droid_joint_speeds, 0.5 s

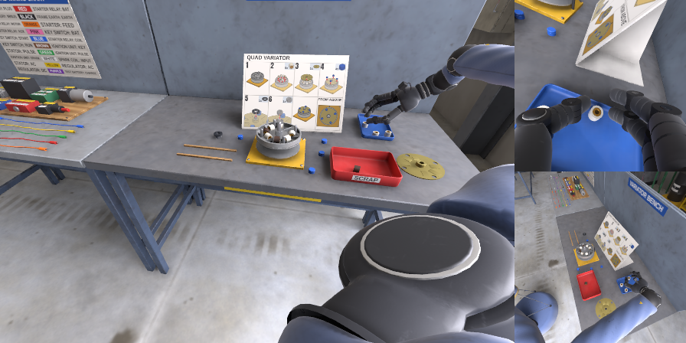R joints 56 111 -72 71 -44 60 114, 446 -1016 58, 67 41 -62, 68 -68 28, 26, tips 0 -25 177, 15 23 178, -15 24 178. Torso joints 536. Base. Head -43 39. Camera 115 -70 483, 57 -52 -63, -68 -73 -1

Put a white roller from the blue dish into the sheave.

[-0.01, -0.01, 0.00, -0.02, 0.01, 0.02, -0.01, 0.83, 0.000, 0.000, 0.000, 0.000, 0.000, 0.000, 0.000, 0.000, 0.000, 0.000, 0.000, 0.000, 0.000, 0.00, 0.00]
